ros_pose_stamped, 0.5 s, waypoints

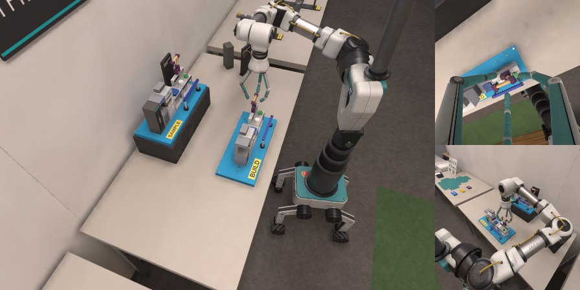R 444 -38 208, 0 5 -100, -95 -31 -2, 56, tips 0 -35 199, 30 18 199, -30 17 200. Base. Camera 454 907 1084, 11 -59 -80, -99 -14 -3
pose: {position: {x: 0.4444, y: -0.0376, z: 0.2084}, orientation: {x: -0.809, y: 0.587, z: 0.014, w: 0.020}}
gripper: {position: 0.0565}
thumb: {thumb_x: 0.0000, thumb_y: -0.0347, thumb_z: 0.1994}
index: {index_x: 0.0296, index_y: 0.0175, index_z: 0.1992}
middle: {middle_x: -0.0302, middle_y: 0.0171, middle_z: 0.1996}
base: {forward: 0.0000, left: 0.0000, turn_left: 0.000}

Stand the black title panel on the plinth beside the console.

pose: {position: {x: 0.4575, y: -0.1088, z: 0.2441}, orientation: {x: -0.809, y: 0.588, z: 0.014, w: 0.020}}
gripper: {position: 0.0492}
thumb: {thumb_x: 0.0000, thumb_y: -0.0346, thumb_z: 0.1994}
index: {index_x: 0.0278, index_y: 0.0156, index_z: 0.1993}
middle: {middle_x: -0.0283, middle_y: 0.0165, middle_z: 0.1996}
base: {forward: 0.0001, left: -0.0004, turn_left: 0.000}
